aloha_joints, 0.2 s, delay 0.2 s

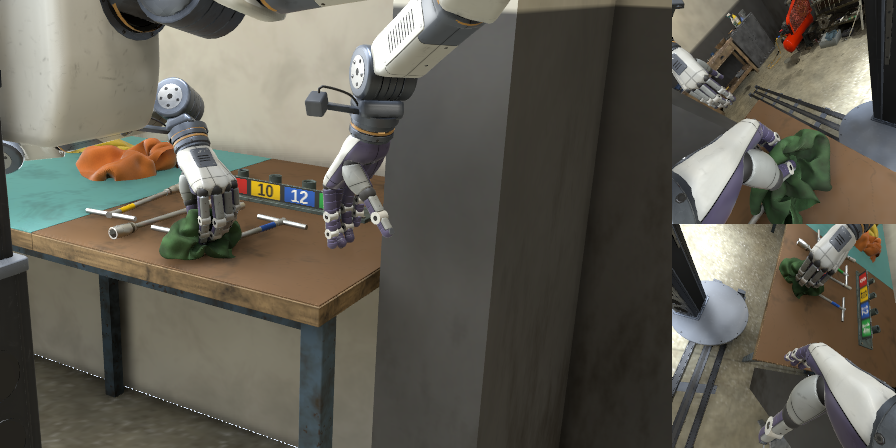R joints -15 102 -16 138 77 -47 -18, 286 -327 102, -13 -37 -92, 35 85 -39, 96, tips 15 -12 123, 21 106 124, 4 106 125, -13 107 122, -28 104 102. L joints 31 24 -59 113 68 -80 -48, 327 -20 35, 0 -1 -100, 42 91 0, 3, tips 20 -42 123, 20 -60 126, 4 -59 124, -12 -53 122, -28 -54 109. Torso joints 724. Camera -650 -815 439, 83 47 -29, 50 -87 3
[0.543, 0.423, -1.024, 1.964, 1.184, -1.400, -0.833, 0.03, 0.020, -0.042, 0.123, 0.020, -0.060, 0.126, 0.004, -0.059, 0.124, -0.012, -0.053, 0.122, -0.028, -0.054, 0.109, -0.255, 1.784, -0.284, 2.417, 1.352, -0.816, -0.309, 1.00, 0.015, -0.012, 0.123, 0.021, 0.106, 0.124, 0.004, 0.106, 0.125, -0.013, 0.107, 0.122, -0.028, 0.104, 0.102, 0.724]

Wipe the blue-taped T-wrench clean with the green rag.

[0.561, 0.414, -1.020, 1.921, 1.205, -1.405, -0.857, 0.00, 0.017, -0.058, 0.115, 0.020, -0.044, 0.120, 0.004, -0.055, 0.123, -0.012, -0.053, 0.122, -0.028, -0.054, 0.109, -0.257, 1.782, -0.279, 2.415, 1.355, -0.820, -0.311, 1.00, 0.015, -0.012, 0.123, 0.021, 0.106, 0.124, 0.004, 0.106, 0.125, -0.013, 0.107, 0.122, -0.028, 0.104, 0.102, 0.724]
